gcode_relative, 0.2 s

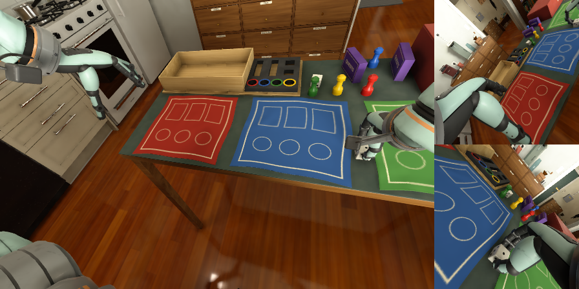R 581 -6 25, 0 0 -100, 96 27 0, 24, tips 13 18 104, 18 55 105, 4 55 105. L 378 414 198, 0 0 -100, -100 0 0, 81, tips 13 10 103, 18 -89 104, 3 -90 105. Base. Head 35 34. Camera 245 52 397, 44 47 -76, 54 -82 -20

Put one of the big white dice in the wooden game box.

T1 G91 G1 X0.0 Y0.0 Z0.0 A0.0 B0.0 C0.0 S8.5
T1 M100 (thumb) 0.4 8.8 -1.3
T1 M100 (index) 0.0 -5.9 -0.3
T1 M100 (middle) 0.0 -0.7 -0.8
